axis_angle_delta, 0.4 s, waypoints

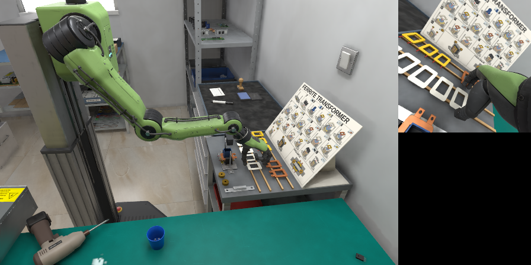R 650 -148 883, 2 -4 -100, 100 8 2, 60, tips 15 10 124, 24 85 126, 6 84 125, -10 40 66. Base. Camera 394 -905 1519, 4 84 -54, 100 -5 -1

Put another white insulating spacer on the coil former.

position: 0.0 -0.1 -1.6; gripper: 6.0; thumb: 0.0 0.0 0.0; index: 0.0 0.0 0.0; middle: 0.0 0.0 0.0; ring: 0.0 0.0 0.0
base: 0.0 0.0 0.0
